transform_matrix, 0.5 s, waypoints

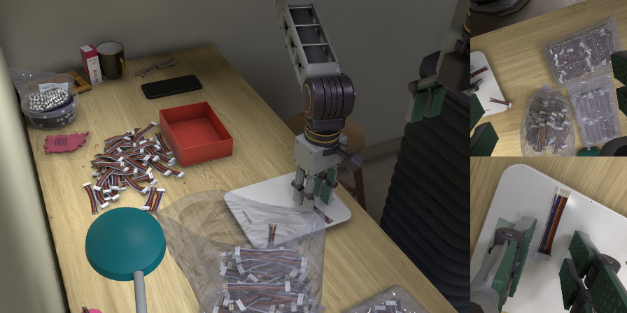R 507 -33 799, 1 0 -100, 99 17 1, 36. L 487 221 1104, 0 0 -100, 0 100 0, 112. Camera 960 575 1496, -33 -71 -63, -91 41 1
right matrix: -0.166 0.986 0.009 0.507 0.986 0.166 0.002 -0.033 0.000 0.009 -1.000 0.799; gripper: 0.036
left matrix: -1.000 -0.001 -0.002 0.487 -0.001 1.000 -0.001 0.221 0.002 -0.001 -1.000 1.104; gripper: 0.112

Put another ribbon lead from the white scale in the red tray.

right matrix: -0.166 0.986 0.008 0.508 0.986 0.166 0.001 -0.036 0.000 0.008 -1.000 0.799
left matrix: -1.000 -0.001 -0.001 0.487 -0.001 1.000 0.000 0.221 0.001 0.000 -1.000 1.104
